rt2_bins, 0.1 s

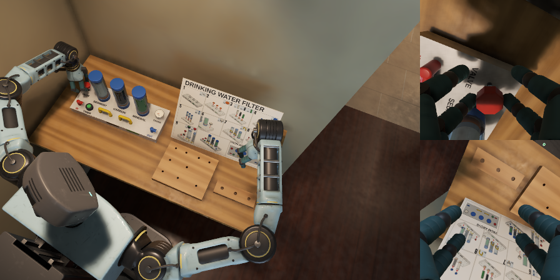R 522 -312 309, 0 0 -100, -64 77 0, 60, tips 19 -38 131, 19 38 131, -19 38 131, -19 -38 131. L 507 519 78, 0 0 -100, 83 56 0, 44, tips 18 30 131, 19 -30 131, -19 -22 131, -19 22 131. Base. Camera 66 -329 1322, 39 16 -91, 53 -85 8

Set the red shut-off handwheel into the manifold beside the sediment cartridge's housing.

0 128 128 128 128 128 128 119 128 128 128 128 128 128 128 128 128 128 128 128 128 128 126 128 128 128 155 128 128 128 128 128 128 128 128 128 128 128 128 128 128 128
